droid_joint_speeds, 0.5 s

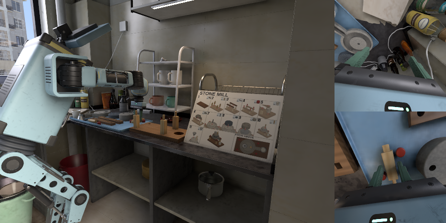R joints 116 6 -105 59 -81 80 -136, 582 -41 34, -12 -2 -99, -14 99 0, 40. L joints 131 89 -79 110 82 -92 -20, 462 529 280, 39 14 -91, 57 74 36, 110. Torso joints 373. Base. Camera -278 -1169 363, 71 68 -19, 70 -72 1

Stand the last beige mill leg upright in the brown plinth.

[-0.06, -0.02, -0.02, -0.05, -0.03, -0.04, -0.02, 0.64, 0.00, 0.00, 0.00, 0.00, 0.00, 0.00, 0.00, 0.00, 0.000, 0.000, 0.000, 0.000]
